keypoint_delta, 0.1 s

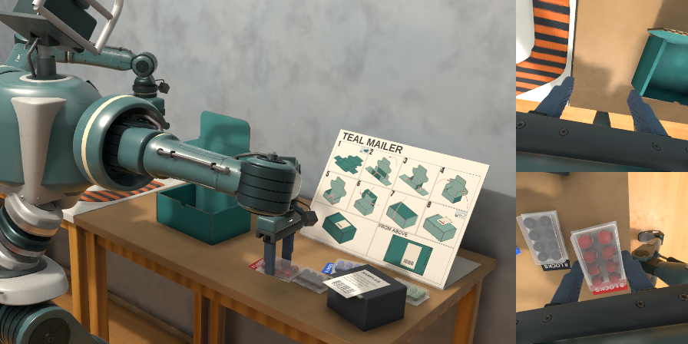R 66 614 1272, 0 100 0, -59 0 -81, 53. L -295 483 1769, 1 100 0, 73 0 -68, 76. Base. Camera 684, 1 31 95, 100 -4 0

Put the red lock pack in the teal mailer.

R479473533490500500508500499 L500500500 B500500500
